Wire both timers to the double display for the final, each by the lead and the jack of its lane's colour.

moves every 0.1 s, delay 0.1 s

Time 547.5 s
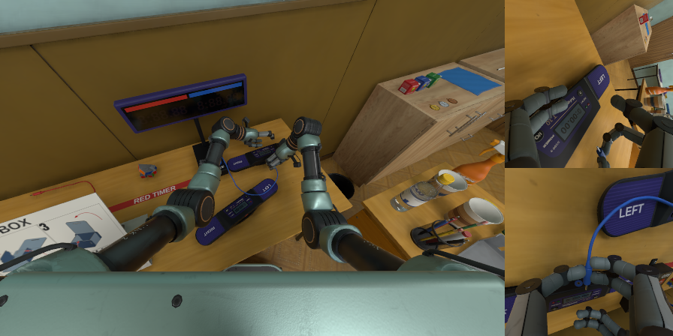C556 R521651357461592500422467447004t500488629i512509630m488508631e547617280 L515643388574559532567430475060t500539637i512462638m488463638e459606291 E500555

hold
R500501500498500500500t500510494i500492496m500491495 L499501502
R501508501493500498500t500512493i500491495m500489494 L499506511501501499500
R501513503490500496500i500490495 L498510515
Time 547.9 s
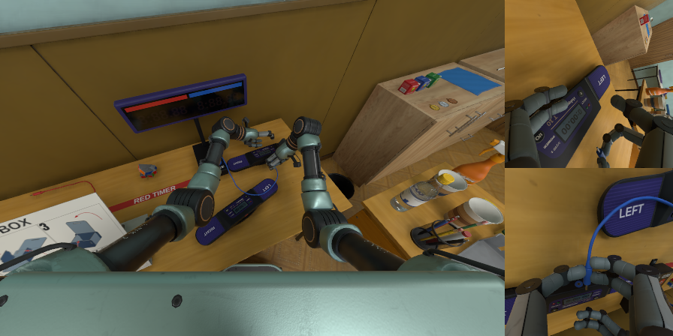C556 R521652358462592496422466448003t500488629i512509630m488508631e547616282 L515644390574559532567430474060t500539637i512462638m488463638e458604293 E500555

R500514504491501496500 L497512510
R498510504495501497500 L498511502
R499504501498500499500t500512492 L500509497
L501506496
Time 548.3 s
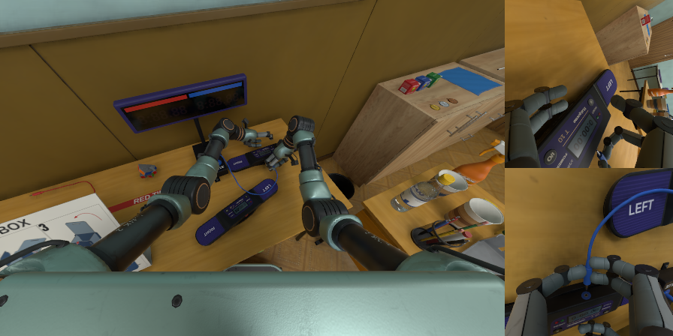C556 R521657359466593488420464452003t500488629i512509630m488508631e547612287 L514650393575559532566430474060t500539637i512462638m488463638e457599297 E500555

L501504495
hold
hold
L500499498
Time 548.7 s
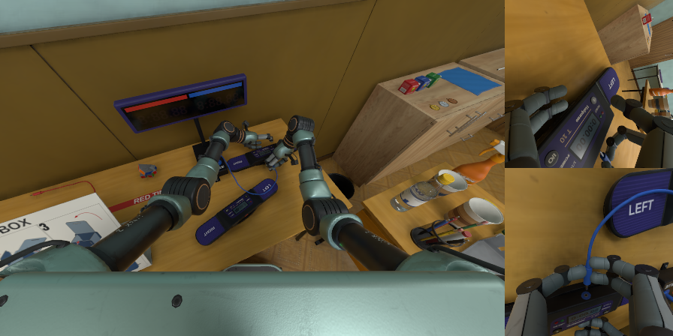C556 R521657359465593488420464452003t500488629i512509630m488508631e547612287 L515651392575559532566430474060t500539637i512462638m488463638e457600296 E500555

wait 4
L500498498
hold
hold
L499498498
hold
Rt500513492i500490494m500487493
R499499500t500517489i500487492m500485491
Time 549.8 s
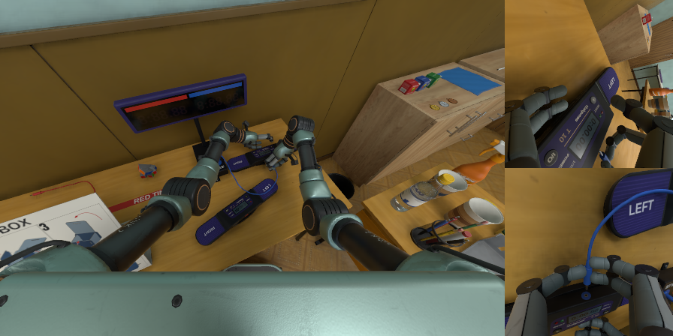C556 R521657359465593488420464452003t500488629i512509630m488508631e547612287 L515651392575559532566430474060t500539637i512462638m488463638e457600296 E500555

R498499501499501499500t500517488i500486491m500484490
R497499503
R497499503499501499500
R498499504
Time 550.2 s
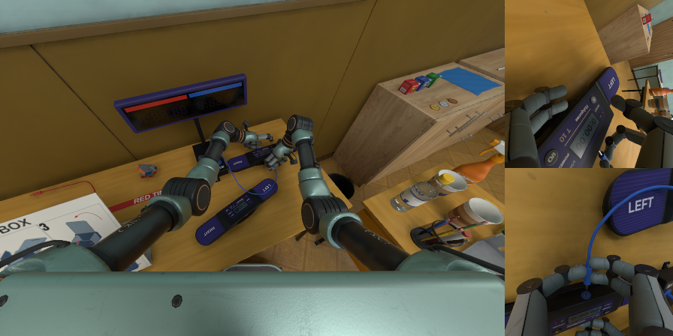C556 R521657360466593487419464453002t500489629i512508630m488508631e547610289 L515651392575559532566430474060t500539637i512462638m488463638e457600296 E500555

R498499504
R498499503
R498499503
R498499504
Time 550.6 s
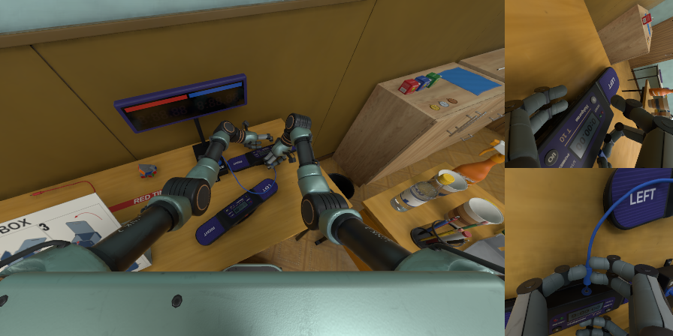C556 R520657362466593487419464453002t500489629i512508630m488508631e546609290 L515651392574559532566430474060t500539637i512462638m488463638e457600296 E500555

R498499504
R498498504
R498498504
hold
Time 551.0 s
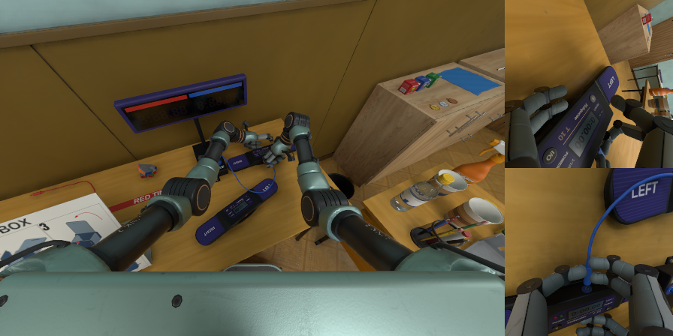C556 R519657364466593487419464453002t500489629i512508630m488508631e546607292 L515651392574559532566430474060t500539637i512462638m488462638e457600296 E500555

R499499501 L500499498
hold
hold
hold
